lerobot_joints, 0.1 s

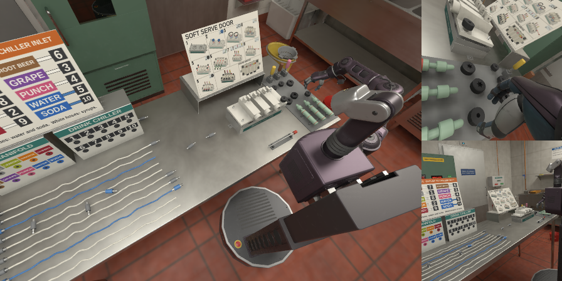R joints 92 64 -108 61 135 -60 -72, 531 -388 890, 0 1 -100, 58 81 0, 42, tips 12 12 104, 20 67 105, 6 66 106, -9 34 55, -18 33 50. Torso joints 619. Base. Camera -108 435 1703, 48 -18 -86, -29 -96 4
{"j1.pos": 91.8, "j2.pos": 63.6, "j3.pos": -107.6, "j4.pos": 60.6, "j5.pos": 134.9, "j6.pos": -60.5, "j7.pos": -72.1, "grip.pos": 52, "thumb_x.pos": 12.5, "thumb_y.pos": 11.9, "thumb_z.pos": 104.4, "index_x.pos": 19.7, "index_y.pos": 66.5, "index_z.pos": 105.4, "middle_x.pos": 5.8, "middle_y.pos": 66.3, "middle_z.pos": 105.6, "ring_x.pos": -8.5, "ring_y.pos": 34.0, "ring_z.pos": 55.2, "little_x.pos": -18.0, "little_y.pos": 32.9, "little_z.pos": 50.3, "t1.pos": 618.6, "forward.pos": 0.0, "left.pos": 0.0, "turn_left.pos": 0.0}

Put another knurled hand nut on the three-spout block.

{"j1.pos": 91.1, "j2.pos": 63.4, "j3.pos": -107.4, "j4.pos": 60.1, "j5.pos": 134.9, "j6.pos": -60.2, "j7.pos": -72.9, "grip.pos": 52, "thumb_x.pos": 12.4, "thumb_y.pos": 12.3, "thumb_z.pos": 105.0, "index_x.pos": 19.7, "index_y.pos": 66.7, "index_z.pos": 105.4, "middle_x.pos": 5.8, "middle_y.pos": 66.4, "middle_z.pos": 105.6, "ring_x.pos": -8.6, "ring_y.pos": 34.0, "ring_z.pos": 54.8, "little_x.pos": -17.8, "little_y.pos": 32.9, "little_z.pos": 49.8, "t1.pos": 618.6, "forward.pos": -0.2, "left.pos": 0.0, "turn_left.pos": 0.0}
